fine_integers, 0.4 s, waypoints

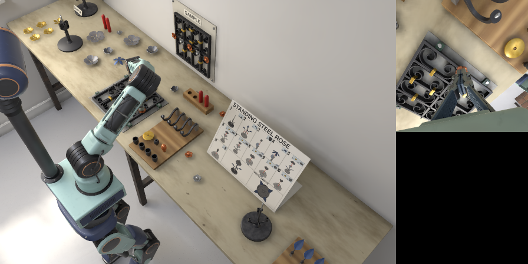R 452 265 61, -1 0 -100, -59 -80 0, 0. Base. Camera -169 -832 1468, 41 45 -80, 73 -68 0
45169,26460,6120,29817,-9833,-114,0,0,0,0

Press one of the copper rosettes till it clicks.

45117,26447,4439,29803,-9841,-149,4,4,-8,0
